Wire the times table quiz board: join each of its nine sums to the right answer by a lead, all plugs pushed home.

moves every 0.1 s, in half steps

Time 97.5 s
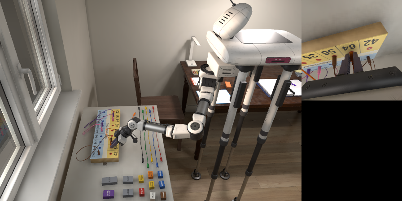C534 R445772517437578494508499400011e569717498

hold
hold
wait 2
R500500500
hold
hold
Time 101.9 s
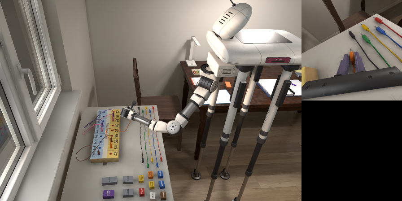C534 R475783617519562576597500475018e545743533

hold
hold
hold
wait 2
R493468492
R488432481e486470480
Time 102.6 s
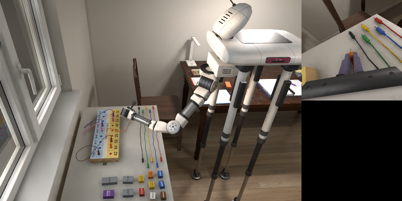C534 R475781617519562576597500476011e544743532

R480400469494504501500e471444473
R476384460489510502500e457426474
R473374455487514503500e449412478
R472374453485518505500
R467376447482518506500
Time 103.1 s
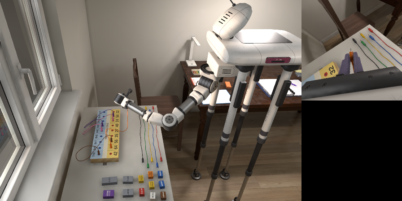C534 R469751606524569568594500467011e534723526

R463378445480520508500
R460380442479522510500e453386510
R458382439477524511500e455378519
R453386436477526513500e461364526
R449388433474528517500e469354536
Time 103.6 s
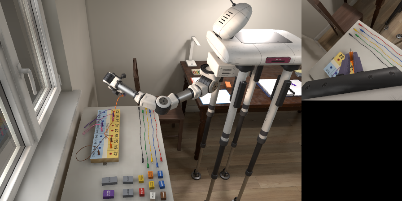C534 R460722592529581551587500451011e522693530

R451390428471532520500e482346543
R451394424470536526500e493354550
R455404418468540532500e505376542
R456422414465544537500e510412527
R443450416466544542500e512444511
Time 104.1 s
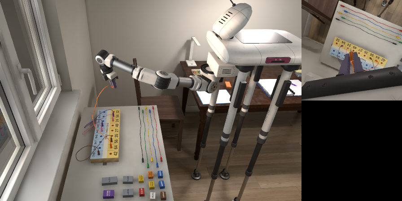C534 R447692571517597515564501423011e520659540

R428480420470544544500e511470498
R412512427474544545500e505502487
R400538433477542546500e506524475
R401568439484538546500
R411588447488536544500
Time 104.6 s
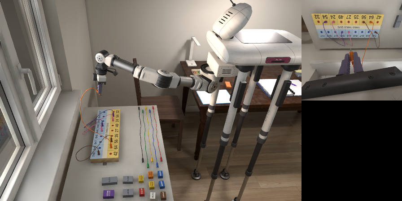C534 R425696552480598494530500405011e522660537

R434610455490532543500
R457626462493528541500e540572413
R484638472496520538500e548576412
R502642482499512533500e554580422
R516642491500506527500e546580439
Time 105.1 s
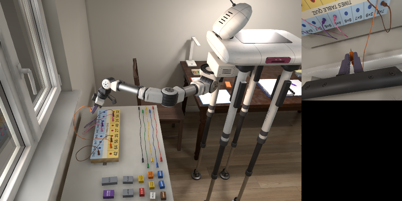C534 R415727543447585494510499401011e531678518

R526640494501504523500
R533636497e532572468
R537628500e525564481
R530602503e519550490
R524576501e516540493
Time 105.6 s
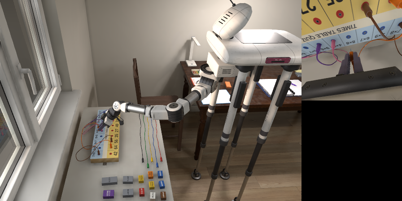C534 R423760542439579495508500400011e539696510

R514540501e504522499
Re500508500
hold
hold
R500500500
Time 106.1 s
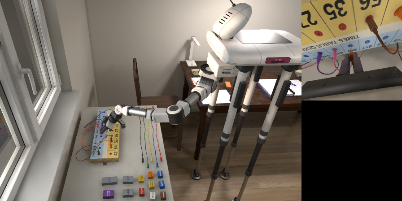C534 R425765542439579495508500400011e540699510

hold
R500504498500500502500
R502508498499500504500
R502512500499500504500
R500512502
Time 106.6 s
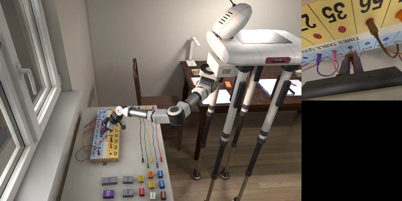C534 R425767542437578494508500400011e541700509

R500512502
R500512500
R500512500
R500514500
R500516500
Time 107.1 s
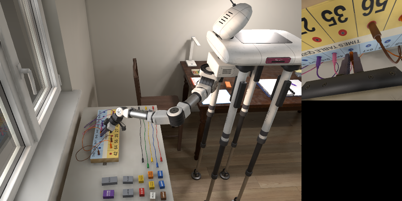C534 R425769542437577494508500400011e541702510

R500520500
R500518500
R500522500
R500526500
R500522500e495500505
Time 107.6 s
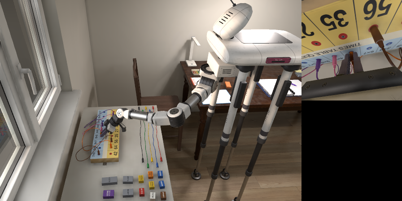C534 R425771542436577494508500400011e541704510

R500512500
R500506500
R500500500
hold
hold
R502500500500500500515
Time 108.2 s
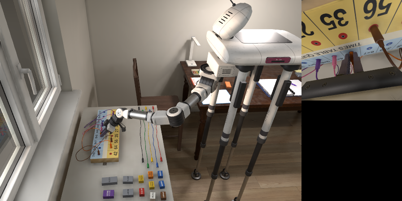C534 R425771542437578494508500400011e541702510

hold
hold
hold
hold
hold
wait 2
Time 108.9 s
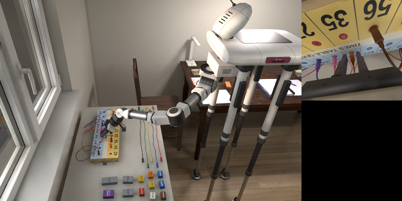C534 R425771542437578494508500400026e541702510

R518474500
R539446499499502496500
R559428493500516482500
R569428487500532465500
R570436479495544456500
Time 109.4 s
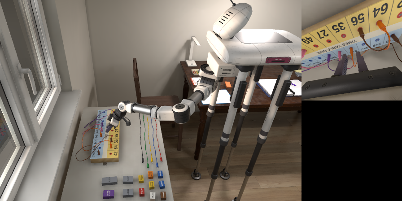C534 R438757540450587502494499400026e547691504

R569448474492548451500
R566460470490550451500
R567470466486550452500e487458511
R568480462481548455500e480462516
R569486458477548456500e480464518
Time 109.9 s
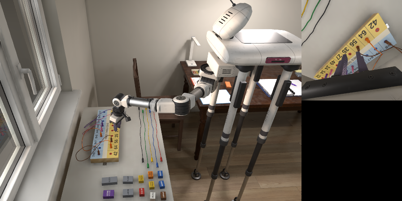C534 R454749533488599505455499410026e546679504

R570494454473548457500e482466518
R571498450470548459500
R571506446466548462500
R572512444463548465500
R572522442460548469500e503474503
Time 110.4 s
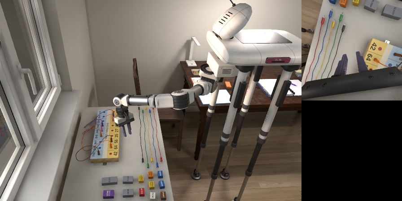C534 R474749519520594471419499441026e544672507

R573530440459548472500e508472500
R573542438456548478500e509480498
R573554440455548482500e509490496
R566568445456546486500e500506498
R556580453459542489500e492524500
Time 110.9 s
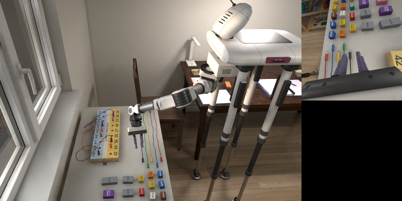C534 R492763503514570430402500480026e546668507

R538580469471530493500e488546499
R520566486484516498500e498560491
R507538495494506501500e502546492
R502514498498502500500e506522493
Re498504502
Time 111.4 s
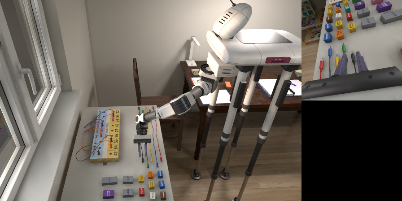C534 R496775500507562422400500491026e545679505

hold
hold
R499510494500498500492
R500522490
R500528492500498500500
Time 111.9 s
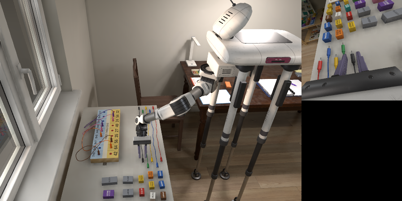C534 R496778499508562422400500490026e545680505

R501526494500498500500
R501520496
R500516498
hold
hold
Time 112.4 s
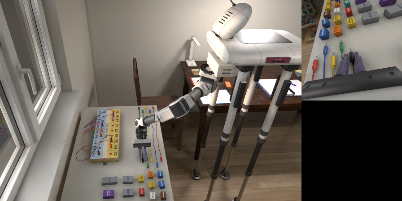C534 R496782498508561422401500489018e544684506

hold
R500500500500500500482
hold
hold
hold
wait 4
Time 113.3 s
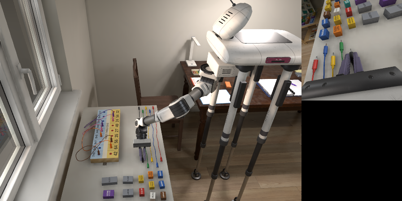C534 R496782498508561422401500489011e544684506

R495470503502498500500
R488438510508492502500
R470418522521478505500
R454416533535464508500
R442424540543456512500e504476501
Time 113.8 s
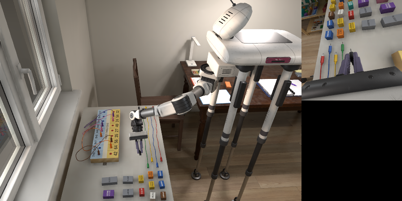C534 R490767503517572433403499475011e547677504

R439438546544454514500
R436450547543454518500
R436460547540454521500
R436470547537456527500
R438474548536456531500
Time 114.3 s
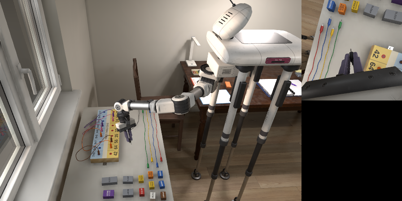C534 R476755513522593470419500441011e545678505

R441480546534454532500e512518490
R443486545531454536500e515520487
R444492547529454537500e524524483
R446498547526454541500e529528480
R448504550523454542500e529528480
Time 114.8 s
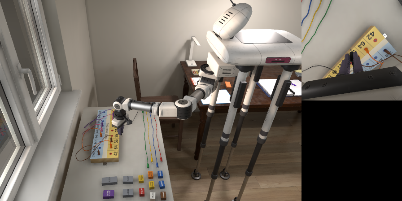C534 R459751527493600503454500411011e549684502

R450508548519454543500
R452516549514456546500
R456524550510456547500
R461536547506456546500
R468546544505460542500
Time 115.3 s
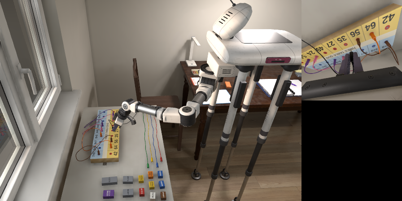C534 R446756539452588502494499400011e555694499

R478552534501472531500
R487550524500484518500
R495532511500492510500
R499512504
hold
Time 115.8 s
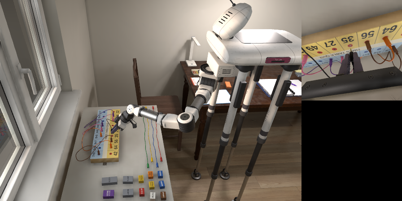C534 R443765544438578495509501400011e555705501

hold
hold
hold
hold
R500502500
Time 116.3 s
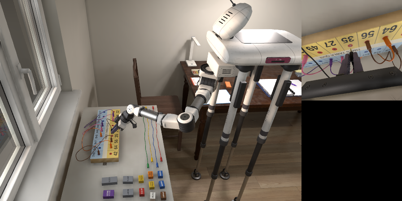C534 R443765544438579495509500400011e555705501

R500506500
R500510500498500502500e500500500
R500510500497500503500
R500510500
R500512500500500502500
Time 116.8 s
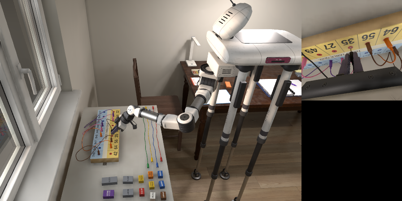C534 R443767544437578494509499400011e555706501

R500512500
R500512500
R500512500
R500516498
R500518498
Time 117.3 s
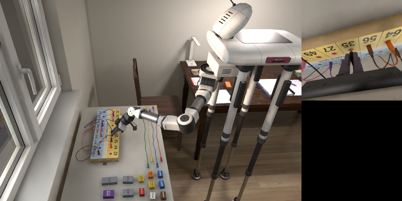C534 R443770544436577494509499400011e555708501

R500518498
R500520498
R500524498
R500526498
R500516500
